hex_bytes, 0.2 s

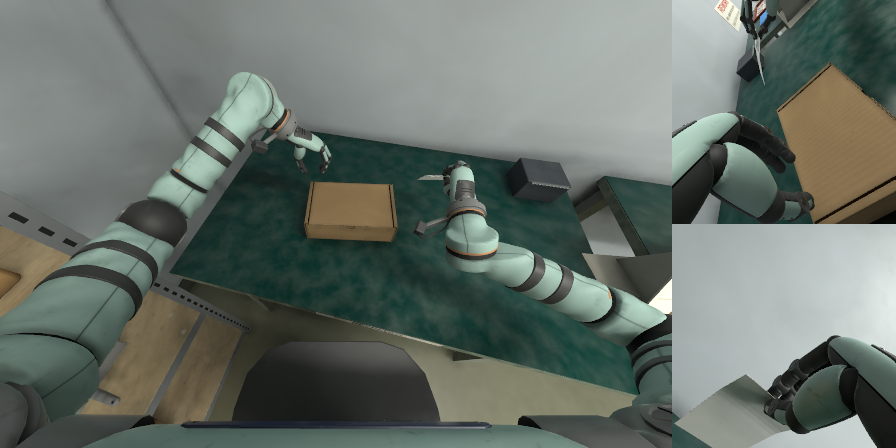R 258 372 378, 15 59 79, 12 -80 58, 0, tips 13 34 103, 18 42 105, 4 45 104. L -58 397 428, 0 100 0, -99 0 -12, 30, tips 13 -18 104, 18 -61 105, 3 -61 106. Base. Head 0 49. Camera 1345, 0 84 55, 100 0 0

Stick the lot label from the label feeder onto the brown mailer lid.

A397B47A77B381B7D5FFF7F47F280D800800800800800800800805800800800800A14800800800800800800800800800800800800800800
